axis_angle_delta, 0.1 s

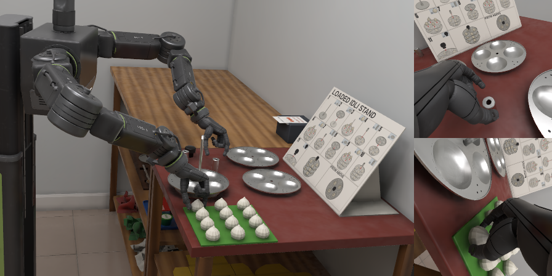R 487 -296 24, 21 -35 -91, 86 52 0, 20, tips 13 16 104, 13 61 106, 5 37 62, -8 34 55, -18 33 50. L 537 2 63, 6 -47 -88, -99 -14 0, 27, tips 12 -11 104, 13 -66 105, 5 -37 63, -8 -34 56, -18 -33 51. Base. Camera 463 -1672 703, 2 94 -33, 100 1 9

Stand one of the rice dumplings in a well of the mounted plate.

right position: 0.0 0.0 0.4; gripper: 0.4; thumb: 0.1 0.6 -0.1; index: 0.1 -0.6 -0.2; middle: 0.0 0.0 -0.2; ring: 0.0 0.1 -0.3; little: 0.1 0.0 -0.2
left position: 0.0 0.0 0.0; gripper: 2.8; thumb: 0.0 0.0 0.0; index: 0.0 0.0 0.0; middle: 0.0 0.0 0.0; ring: 0.0 0.0 0.0; little: 0.0 0.0 -0.1
base: 0.0 0.0 0.0
